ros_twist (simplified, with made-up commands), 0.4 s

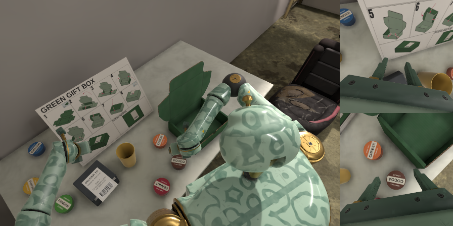R 346 18 1005, 37 -10 -92, -28 -96 -1, 88. L 525 404 1056, 49 -11 -86, -18 -98 2, 45. Base. Camera -21 263 1835, 55 -29 -79, -48 -88 -1

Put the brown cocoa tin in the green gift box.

right_twist: {linear: {x: -0.050, y: 0.040, z: -0.056}, angular: {x: 0.02, y: 0.15, z: 0.04}}
right_gripper: {position: 0.100}
left_twist: {linear: {x: 0.011, y: 0.212, z: -0.067}, angular: {x: -0.06, y: 0.18, z: 0.72}}
left_gripper: {position: 0.090}
cmd_vel: {linear: {x: 0.000, y: 0.000}, angular: {z: 0.000}}
